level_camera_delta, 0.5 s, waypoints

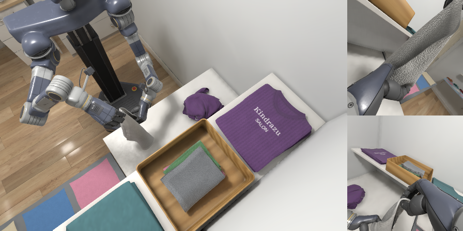R -215 785 318, 34 93 15, 76 -18 -62, 0, tips 16 43 123, 21 56 125, 4 55 124, -12 51 122, -28 53 109. L -244 1014 376, -88 30 -37, -39 -2 92, 0, tips 16 -41 123, 21 -58 126, 4 -55 125, -12 -50 122, -28 -52 109. Base. Camera 1286, 0 93 37, 100 0 0

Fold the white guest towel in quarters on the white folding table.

R496510478497500497500t501516493i499489496m500497499r500500500 L563472526502501467500t501483493i500513496m500504498r500500500l500500500 B500500500
